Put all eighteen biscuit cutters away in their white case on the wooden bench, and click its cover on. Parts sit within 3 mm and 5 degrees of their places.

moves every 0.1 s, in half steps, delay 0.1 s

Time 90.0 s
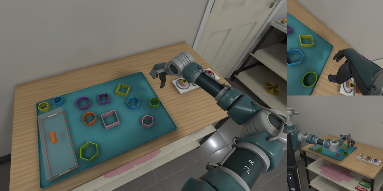C553 R522639375500600500460500592055t515512624i524581626m506581625r490540566l478539560e581587286

hold
hold
hold
hold
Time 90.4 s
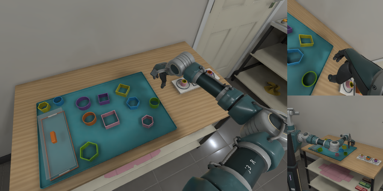C553 R523639375500600500460500592055t515512624i524581626m506581625r490540566l478539560e582587286

hold
hold
R482498496500496500500
R462498493500492500500
R440498490500488500500
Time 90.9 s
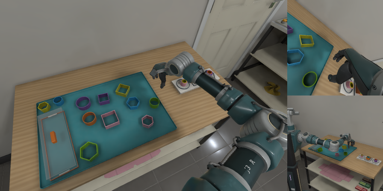C553 R520638375500600500459500591055t515512624i524581626m506581625r490540566l478539560e580586287

R424498487500484500500
R403498486500480500500
R391498484500478500500
R383498483502476501500
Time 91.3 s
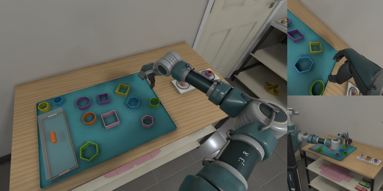C553 R500639372500600500446500584055t515512624i524581626m506581625r490540566l478539560e574582295

R383498483502474501500
R383498483500474500500
R386496482500476500500
R386496482502476501500
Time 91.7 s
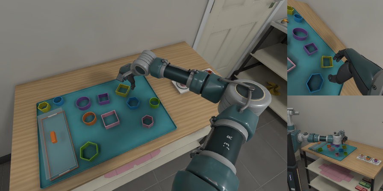C553 R475639369500600500431501573055t515512624i524581626m506581625r490540566l478539560e560576307

R386496482502476501500e419470544
R384498481500476500500
R383494483501476503500
R386498482499476502500
